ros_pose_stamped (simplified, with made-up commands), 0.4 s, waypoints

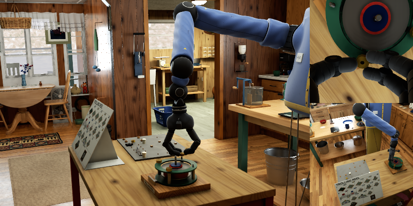R 720 46 947, -4 2 -100, 94 -33 -5, 10, tips 0 -18 159, 15 16 160, -15 13 160. Base. Camera 1014 1394 1396, -13 -98 -17, -99 14 -3
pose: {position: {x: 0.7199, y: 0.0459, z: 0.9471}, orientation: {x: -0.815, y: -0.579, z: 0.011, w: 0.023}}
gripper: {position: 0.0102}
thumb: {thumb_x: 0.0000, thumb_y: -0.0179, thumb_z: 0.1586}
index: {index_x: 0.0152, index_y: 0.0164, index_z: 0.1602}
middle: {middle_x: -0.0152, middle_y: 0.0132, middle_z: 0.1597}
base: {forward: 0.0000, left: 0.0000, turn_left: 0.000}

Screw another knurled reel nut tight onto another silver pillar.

pose: {position: {x: 0.7198, y: 0.0463, z: 0.9429}, orientation: {x: -0.815, y: -0.579, z: 0.011, w: 0.022}}
gripper: {position: 0.0000}
thumb: {thumb_x: 0.0000, thumb_y: -0.0161, thumb_z: 0.1581}
index: {index_x: 0.0152, index_y: 0.0124, index_z: 0.1582}
middle: {middle_x: -0.0152, middle_y: 0.0129, middle_z: 0.1591}
